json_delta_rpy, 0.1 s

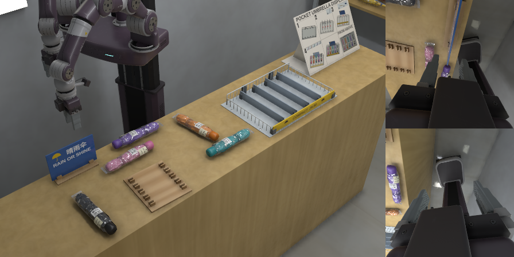R 347 -39 1209, 0 0 -100, 0 -100 0, 94. L 533 176 1181, 0 1 -100, -38 -92 -1, 44. Base. Camera 1540 1216 2277, -68 -37 -63, -47 88 -1

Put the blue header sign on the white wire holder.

{"left": {"position": {"x": 7.0, "y": -3.0, "z": -9.7}, "grip": 0.34}}
